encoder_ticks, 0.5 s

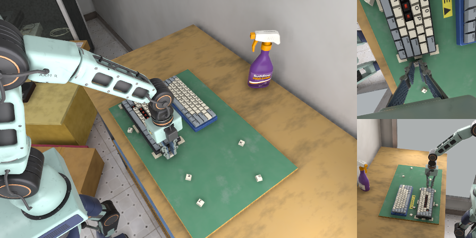R joints 23 19 15 120 -7 42 -95, 427 -70 1007, 0 0 -100, 100 2 0, 16. Torso joints 420. Base. Camera 243 -511 1754, 30 56 -77, 83 -55 -8
2309,2259,2216,3417,1967,2522,972,16,420,0,0,2048

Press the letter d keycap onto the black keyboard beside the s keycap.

2307,2228,2225,3406,1979,2563,972,15,420,0,0,2048
